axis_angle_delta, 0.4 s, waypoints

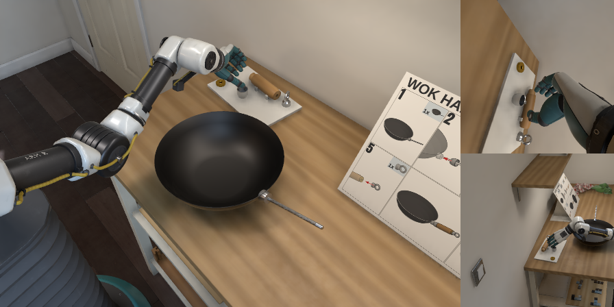R 757 -156 77, 49 -45 -74, 67 74 0, 48, tips 15 18 124, 21 79 125, 4 83 125, -12 82 122, -27 84 109. Base. Camera 34 -682 732, 53 42 -74, 59 -80 -3

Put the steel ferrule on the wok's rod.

position: 0.2 -0.3 -4.6; rotation: 0.10 0.08 -0.99 0.5; gripper: 5.4; thumb: 0.0 -0.5 0.0; index: 0.0 0.2 0.0; middle: 0.0 -0.1 0.0; ring: 0.0 0.0 0.0; little: 0.0 0.0 0.0
base: 0.0 0.0 0.0
